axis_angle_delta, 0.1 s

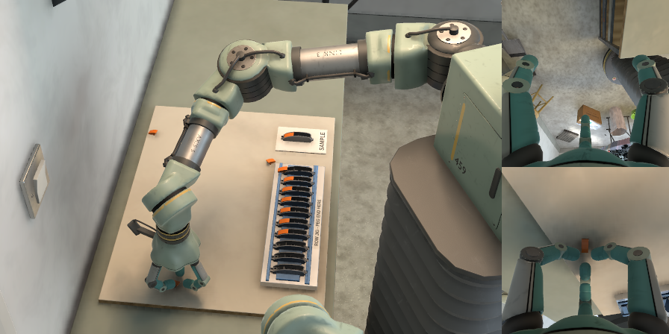R 573 -187 848, 0 0 -100, -97 -23 0, 19, tips 0 -18 132, 15 9 133, -15 8 132. L 522 293 1105, 0 0 -100, 0 -100 0, 142, tips 0 82 147, 71 -41 147, -71 -41 147. Base. Camera 722 750 2113, -21 -67 -71, -95 31 -1

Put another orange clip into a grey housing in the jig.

right position: 0.0 0.0 -0.8; rotation: 0.16 -0.88 0.44 0.1; gripper: 1.9; thumb: 0.0 0.0 0.0; index: 0.0 0.0 0.0; middle: 0.0 0.0 0.0
left position: 0.0 0.0 0.0
base: 0.0 0.0 0.0
